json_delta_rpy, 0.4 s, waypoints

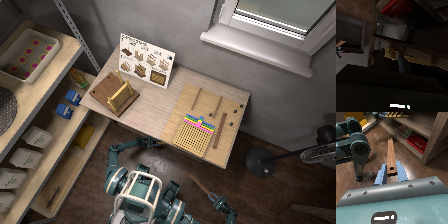R 277 -441 150, 25 80 -54, 93 -35 -10, 26. L 482 145 15, 47 -84 -26, 87 49 0, 36. Base. Camera 179 -98 1850, 31 16 -93, 47 -88 0

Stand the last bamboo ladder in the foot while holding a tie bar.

{"right": {"position": {"x": -0.1, "y": 0.0, "z": 0.0}, "rotation": {"roll": 0.1, "pitch": 0.0, "yaw": 0.0}, "grip": 0.00}, "left": {"position": {"x": -1.2, "y": 2.9, "z": 1.3}}}
